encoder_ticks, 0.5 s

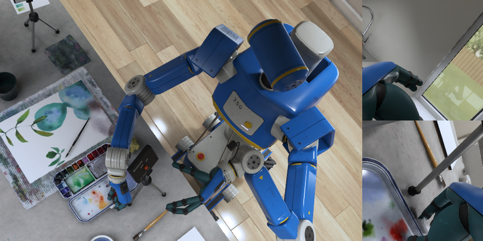R joints 44 30 -30 86 -123 71 122, 663 -88 798, 43 -15 -89, 8 99 -12, 12, tips 15 27 124, 15 66 125, 6 44 75. L joints 74 54 -27 125 36 -85 140, 580 65 1278, 64 -75 -16, -76 -65 -1, 96, tips 15 12 123, 21 -106 124, 4 -106 125. Torso joints 507. Base. Camera 880 187 2393, -36 -20 -91, -73 67 14
2553,2390,1707,3024,646,2851,3441,12,15,27,124,15,66,125,6,44,75,2892,2665,1741,3470,2454,1082,3640,96,15,12,123,21,-106,124,4,-106,125,507,0,0,2048

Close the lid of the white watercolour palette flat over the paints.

2545,2414,1758,3054,704,2857,3435,13,15,27,124,15,66,125,6,44,74,2893,2665,1740,3470,2454,1082,3640,96,15,12,123,21,-106,124,4,-106,125,507,0,0,2048
